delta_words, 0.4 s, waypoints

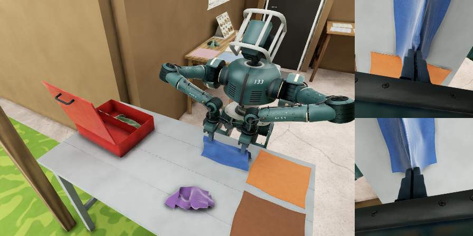R 160 743 799, 0 100 0, -51 0 -86, 2. L 306 744 713, -1 100 1, 51 0 86, 3. Base. Camera 833, -1 60 80, 100 2 0

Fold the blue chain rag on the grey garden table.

R right 2 up 39 away 5 cw 2 open 1 L left 1 up 39 near 1 cw 1 open 1 B500500500
